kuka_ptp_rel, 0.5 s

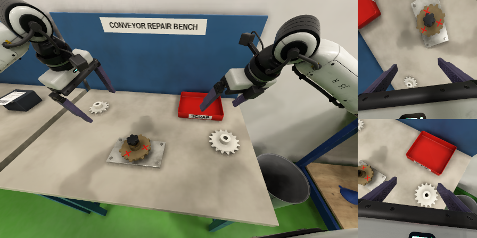R joints 70 54 -50 120 -105 95 49, 491 -213 202, 43 17 -89, 16 -98 -11, 128. L joints 83 39 -60 90 -105 103 -72, 561 214 205, 25 -6 -97, -85 46 -25, 128. Torso joints 386. Base. Head -9 45. Camera 150 -12 498, 70 -10 -71, -15 -99 0

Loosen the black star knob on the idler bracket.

R: PTP_REL {A1 -0.09, A2 -0.74, A3 -2.81, A4 -2.41, A5 -4.27, A6 2.72, A7 2.92}
L: PTP_REL {A1 2.33, A2 -3.80, A3 -7.61, A4 1.88, A5 5.33, A6 -0.18, A7 -11.92}
SET_torso({t1 -1.2})
